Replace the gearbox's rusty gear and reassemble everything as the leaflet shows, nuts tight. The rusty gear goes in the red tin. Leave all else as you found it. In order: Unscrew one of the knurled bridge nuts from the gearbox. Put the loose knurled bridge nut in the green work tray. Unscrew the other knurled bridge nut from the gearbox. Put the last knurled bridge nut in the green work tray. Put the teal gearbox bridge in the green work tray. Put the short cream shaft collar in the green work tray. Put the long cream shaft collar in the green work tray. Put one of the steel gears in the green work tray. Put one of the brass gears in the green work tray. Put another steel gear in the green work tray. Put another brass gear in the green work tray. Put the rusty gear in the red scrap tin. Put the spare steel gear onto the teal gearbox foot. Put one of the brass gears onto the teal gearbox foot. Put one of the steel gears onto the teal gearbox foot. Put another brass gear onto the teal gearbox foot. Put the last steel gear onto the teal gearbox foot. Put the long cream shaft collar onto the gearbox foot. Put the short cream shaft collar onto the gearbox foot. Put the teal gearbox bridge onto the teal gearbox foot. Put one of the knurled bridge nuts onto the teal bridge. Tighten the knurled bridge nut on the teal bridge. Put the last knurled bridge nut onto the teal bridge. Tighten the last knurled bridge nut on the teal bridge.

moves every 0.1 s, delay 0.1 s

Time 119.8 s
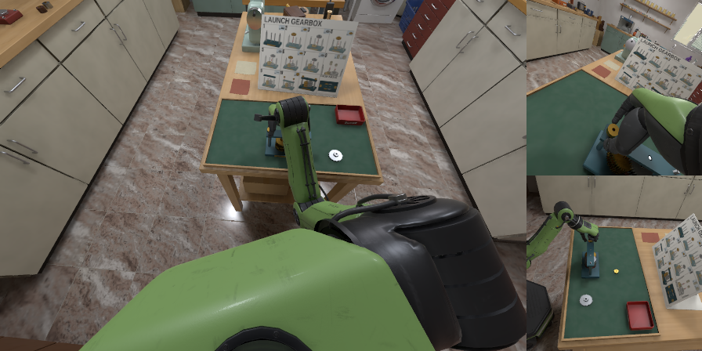C563 R507627363477597503508499600018t515524625i515570626m506544573r490540565e537626284

R506502497501539534500t500506500i500494500
R504501498501525523500t500504499i500495499
R501500499500507506500t501509497i501490497m500500498r500500498
R497499502499485486500t501512496i502486495m500500497r500500497
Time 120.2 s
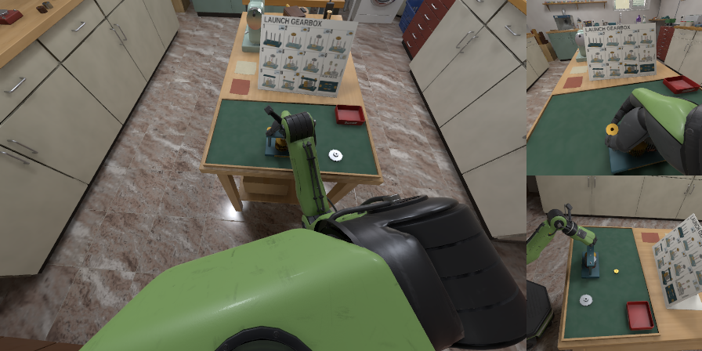C563 R507627363447582521550510586010t515530624i515566626m506543574r490540566e543630276

R495498503499468471500t501510497i502488496m500500497r500500497
R494497502500459465500t500509498i501490497m500500497r500500497
R494497501502456466500m500500497r500500497
R495498500505455467500m500500497r500500497
